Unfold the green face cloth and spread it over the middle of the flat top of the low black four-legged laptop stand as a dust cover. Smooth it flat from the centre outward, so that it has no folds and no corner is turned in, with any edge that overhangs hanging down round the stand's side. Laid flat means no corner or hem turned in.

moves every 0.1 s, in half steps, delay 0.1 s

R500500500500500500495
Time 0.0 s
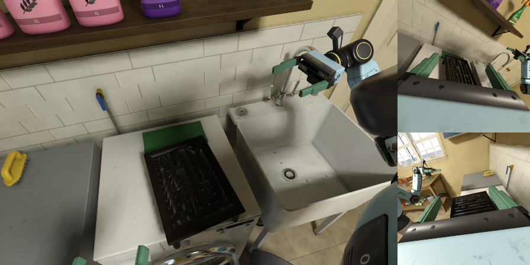C547 R560583372407513465465499594110e643623343 L462594272496513599596471507110e505643189

R489506507518500502500
R472516517546500503491
R457526528572496506500
R448534537592492506492
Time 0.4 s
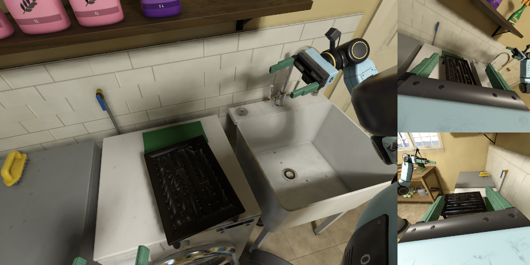C547 R556586374407519468464477590096e641622344 L462594272496513599596471507110e505643189

R443540540602488503500
R443542540603484499492
R445542540601480497500
R447544541601474495491
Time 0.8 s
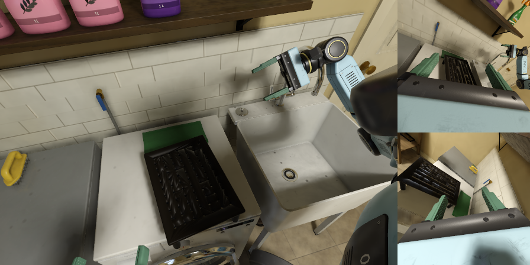C547 R543594383409537479458421545080e635621352 L462594272496513599596471507110e505643189

R448546539602470491500
R450546539600466487492
R452548539596462484500
R452548539592458482492
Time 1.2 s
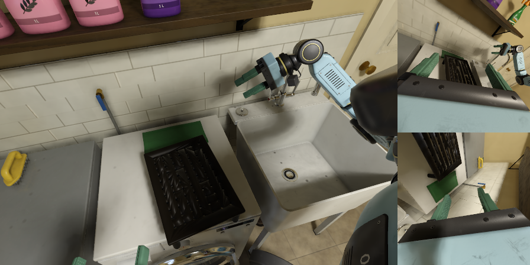C547 R532604391416554493451419468063e630615360 L462594272496513599596471507110e505643189

R452550539591454478500
R456550539589450473492
R458552538586448471500
R458554538582444469495
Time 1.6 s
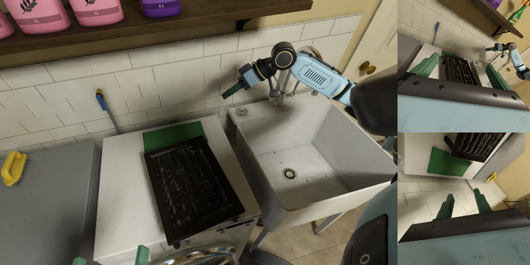C547 R521615400427568506465470411047e626605368 L462594272496513599596471507110e505643189

R458554538576442464500
R460554538573440460500
R460556536571436457500
R460558534567432455500
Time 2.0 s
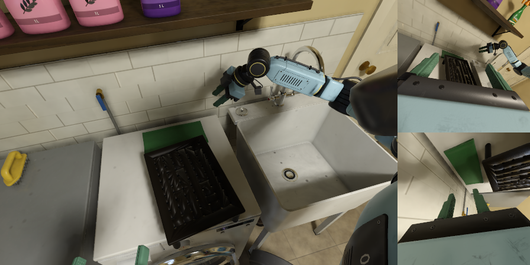C547 R510629409444580521517536408042e610602374 L462594272496513599596471507110e505643189

R460558534562430450500
R460560534556430448500
R462560534552430445500
R464562532548428443500
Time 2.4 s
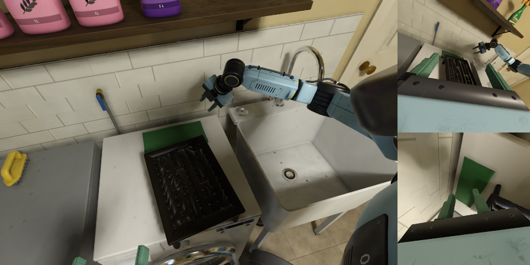C547 R502641415459586531568551447042e597603375 L462594272496513599596471507110e505643189

R464562532543426440500
R465562530539426438500
R469554527530434443500
R476544522521448452500
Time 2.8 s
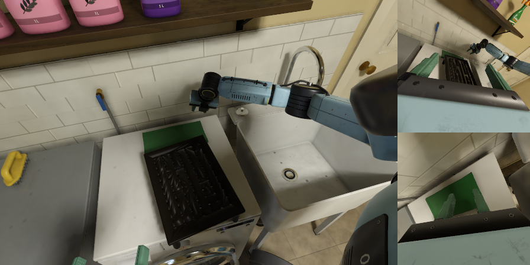C547 R494656423481589542598514515042e574601371 L462594272496513599596471507110e505643189

R487528513513468469500
R496512504505488488500
hold
hold
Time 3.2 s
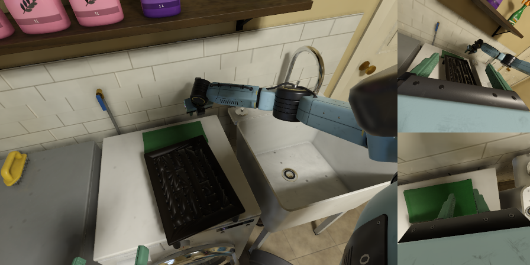C547 R492659425486588545596500529042e567600369 L462594272496513599596471507110e505643189

hold
R498500498500500500500
R498502500 L500502500
R500510500e500510500 L500510500e500510500
R500524500e502524500 L500524500e500526500
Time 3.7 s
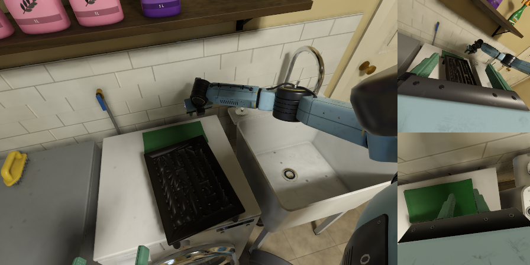C547 R492660425486588545596500529042e567600369 L462595272496513599596472507110e505643189

R500540500e500538500 L500538500e502538500
R500550500e498544498 L500550500e506544499
R500552500e498546498 L500552500e506544497
R500546500e498544498 L500546500e502542498
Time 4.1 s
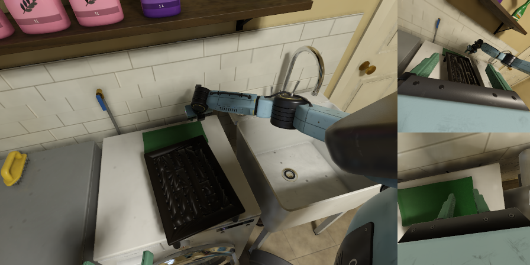C547 R492669425486588545596500529042e567608369 L462604272496513599596471507110e506651189

R500542500e500542500 L500542500e500540500
R500540500e502540500 L500538500e498540502
R500538500e502540500 L500538500e498540502
R500534500e502538502 L500536500e496540502
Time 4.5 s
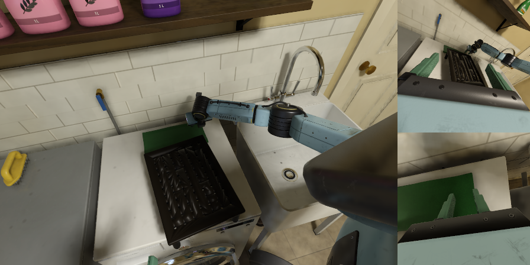C547 R492680425486588545596500529042e567620369 L462615272496513599596471507110e506662189

R500526500e504536504 L500526500e490536503
R500512500 L500512500
hold
hold
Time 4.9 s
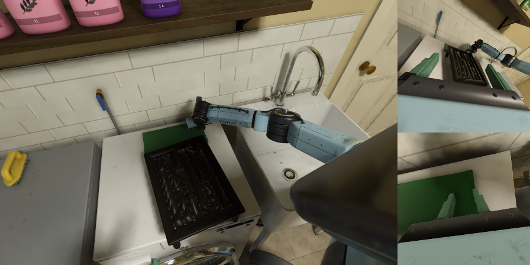C547 R492683425486588545596500529042e567624369 L462618272496513599596471507110e504667190

hold
hold
hold
R500502496
